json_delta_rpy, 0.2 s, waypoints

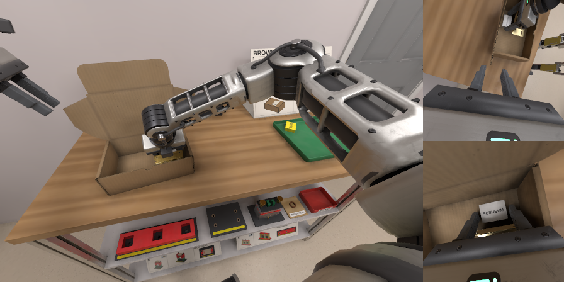R 525 -37 869, 48 -3 -88, -6 -100 0, 66. L 583 209 1063, -2 -45 -89, -100 6 -1, 34. Base. Head -22 40. Camera 119 -32 1234, 71 -29 -64, -38 -93 0

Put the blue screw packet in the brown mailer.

{"right": {"position": {"x": 0.2, "y": -2.2, "z": 55.0}, "rotation": {"roll": 0.0, "pitch": 0.0, "yaw": -0.1}}, "left": {"position": {"x": 0.0, "y": 0.0, "z": 0.1}}, "base": {"forward": 0.0, "left": 0.1, "turn_left": 0.0}, "head": {"pan": 0.1, "tilt": 0.0}}
